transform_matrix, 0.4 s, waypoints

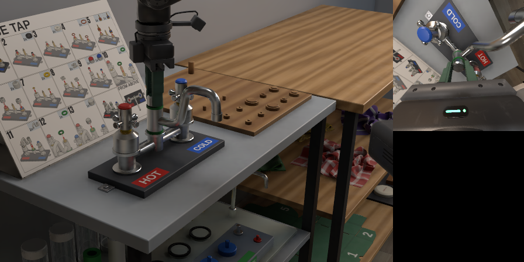R 168 608 140, 0 0 -100, -99 -14 0, 29. Base. Camera -925 768 546, 89 -20 -40, -21 -98 1
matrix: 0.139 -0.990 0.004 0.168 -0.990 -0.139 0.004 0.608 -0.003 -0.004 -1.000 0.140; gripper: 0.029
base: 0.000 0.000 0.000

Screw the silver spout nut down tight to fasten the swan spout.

matrix: 0.122 -0.993 0.004 0.168 -0.993 -0.122 0.003 0.608 -0.002 -0.004 -1.000 0.139; gripper: 0.044
